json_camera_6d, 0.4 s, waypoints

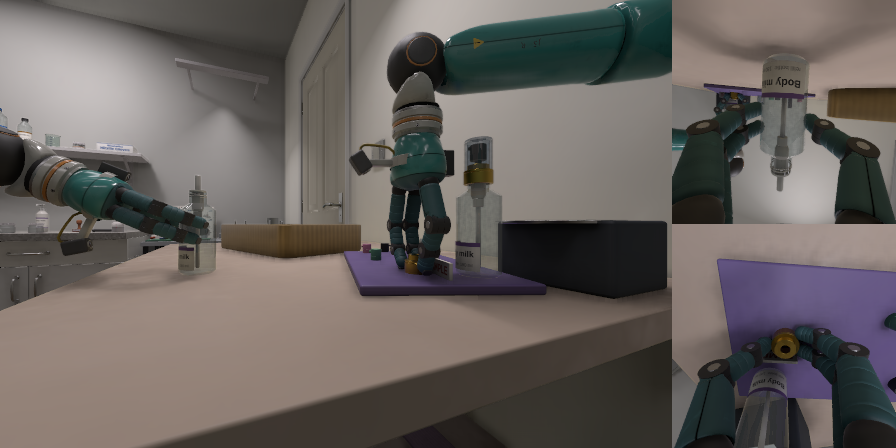R 100 42 337, 0 100 0, -14 0 99, 25, tips 0 -22 146, 12 20 147, -12 21 147. L -206 7 398, 87 37 32, -35 0 94, 42, tips 0 29 145, 12 -30 146, -12 -29 146. Base. Head -25 0. Camera 922, 0 -100 0
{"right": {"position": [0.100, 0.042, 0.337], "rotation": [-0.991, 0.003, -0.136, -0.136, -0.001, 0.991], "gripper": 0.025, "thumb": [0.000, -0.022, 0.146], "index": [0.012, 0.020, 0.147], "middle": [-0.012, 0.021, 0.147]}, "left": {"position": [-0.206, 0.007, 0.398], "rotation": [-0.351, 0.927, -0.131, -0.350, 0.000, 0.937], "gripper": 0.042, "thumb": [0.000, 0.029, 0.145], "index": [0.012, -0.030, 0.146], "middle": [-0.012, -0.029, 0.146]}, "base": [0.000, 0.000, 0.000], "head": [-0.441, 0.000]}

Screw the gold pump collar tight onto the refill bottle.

{"right": {"position": [0.099, 0.034, 0.338], "rotation": [-0.990, 0.003, -0.144, -0.144, -0.002, 0.990], "gripper": 0.007, "thumb": [0.000, 0.000, 0.138], "index": [0.012, 0.006, 0.143], "middle": [-0.012, 0.005, 0.142]}, "left": {"position": [-0.206, 0.007, 0.398], "rotation": [-0.351, 0.927, -0.131, -0.350, 0.000, 0.937], "gripper": 0.027, "thumb": [0.000, 0.004, 0.136], "index": [0.012, -0.008, 0.140], "middle": [-0.012, -0.008, 0.141]}, "base": [0.000, 0.000, 0.000], "head": [-0.439, 0.000]}
